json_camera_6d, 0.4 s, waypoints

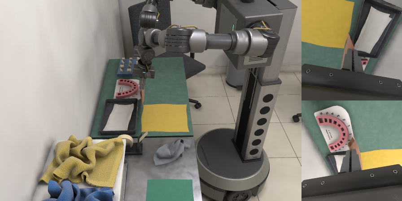R -46 -193 1676, -11 77 63, 99 9 6, 2. L -46 -72 1526, -11 77 63, -99 -9 -6, 2. Base. Camera 1096, -5 -78 -63
{"right": {"position": [-0.046, -0.193, 1.676], "rotation": [0.010, -0.637, 0.771, 0.994, 0.088, 0.060], "gripper": 0.002}, "left": {"position": [-0.046, -0.072, 1.526], "rotation": [-0.010, 0.634, -0.773, -0.993, -0.094, -0.065], "gripper": 0.002}, "base": [0.000, 0.000, 0.000]}

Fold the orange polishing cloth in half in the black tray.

{"right": {"position": [-0.090, -0.166, 1.647], "rotation": [0.011, -0.636, 0.771, 0.980, 0.159, 0.117], "gripper": 0.000}, "left": {"position": [-0.090, -0.046, 1.497], "rotation": [-0.011, 0.633, -0.774, -0.979, -0.165, -0.121], "gripper": 0.000}, "base": [0.000, 0.000, 0.000]}
